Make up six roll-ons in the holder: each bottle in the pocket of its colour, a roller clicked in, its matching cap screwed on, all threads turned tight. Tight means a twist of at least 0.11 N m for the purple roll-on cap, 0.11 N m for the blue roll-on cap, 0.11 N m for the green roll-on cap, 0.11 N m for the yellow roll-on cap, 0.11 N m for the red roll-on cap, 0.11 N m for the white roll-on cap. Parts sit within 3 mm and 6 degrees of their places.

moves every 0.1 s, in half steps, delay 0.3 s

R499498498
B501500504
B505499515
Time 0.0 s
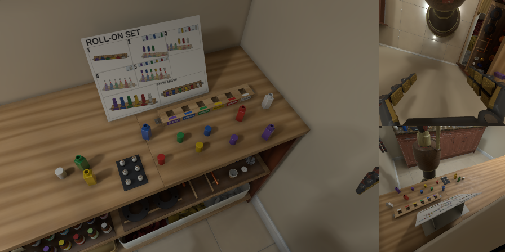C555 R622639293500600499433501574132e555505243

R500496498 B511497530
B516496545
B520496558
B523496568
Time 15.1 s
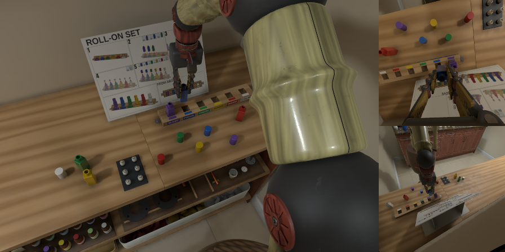C555 R507664403500600499404499472025e525534318

R499512496
hold
hold
hold
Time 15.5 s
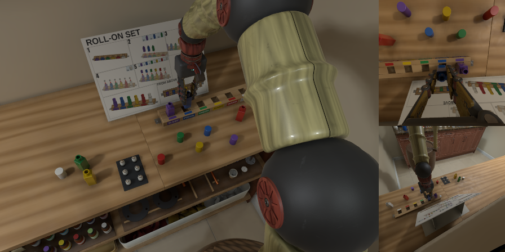C555 R509676405500600499408499460025e525540323

R500502498
R499508498
R499512496
R499512496
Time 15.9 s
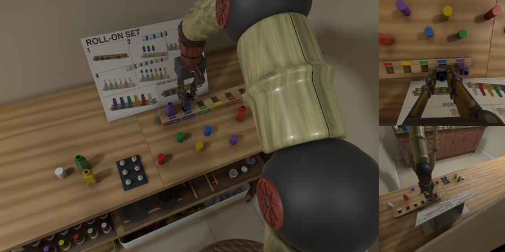C555 R509677405500600499409499460025e525541324

R501514496
R500518498
R500516498
R500510498
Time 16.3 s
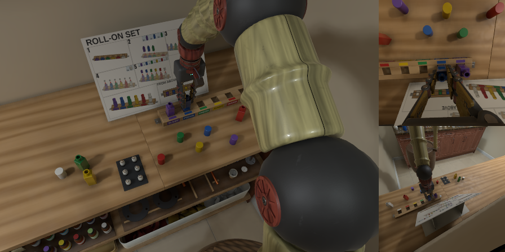C555 R509680405500600499409499460025e525542325

hold
hold
R503498497500500500513
hold
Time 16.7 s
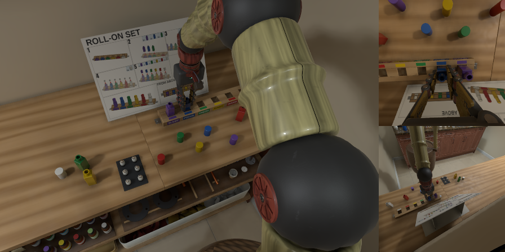C555 R509683405500600499409499460025e525545326

hold
hold
hold
R500494498
hold
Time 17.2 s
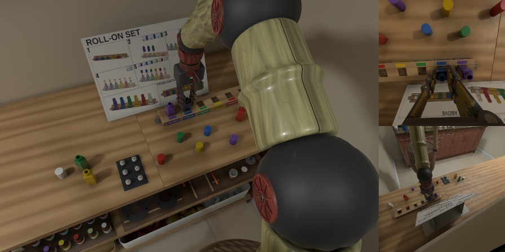C555 R509684405500600499409499460029e525545326

hold
hold
R501482496
R501464496
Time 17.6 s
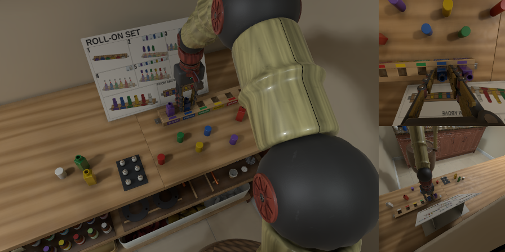C555 R509684405500600499409499460038e525545326

R499434496502496500500
R496410491500490500500
R487392486500486500500
R474392479500482500500
R458410464500482500500
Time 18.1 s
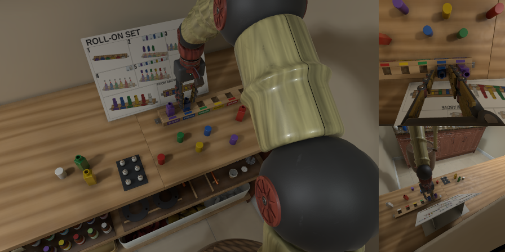C555 R509677405500600499409500459038e525541324

R440434452498482500500
R423470439498482500500
R412498434498482500500
R409514427498482500500
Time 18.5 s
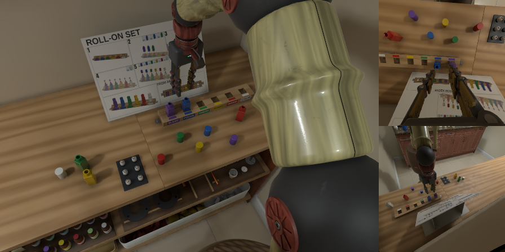C555 R504657401500600500414500449038e524529314

R411512430500480502500
R411514428500480502500
R411512428500482502500
R411514428500482502500
